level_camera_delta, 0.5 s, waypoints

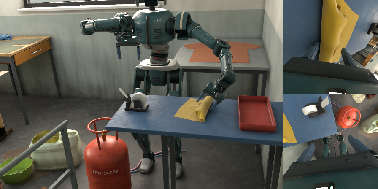R -108 502 1690, 0 100 0, -94 0 33, 110. L 291 731 1474, -50 83 25, -74 -56 36, 72. Base. Camera 769, -3 40 92, 100 7 0

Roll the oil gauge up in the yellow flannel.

R500500500 L500511500500500500462 B500500500
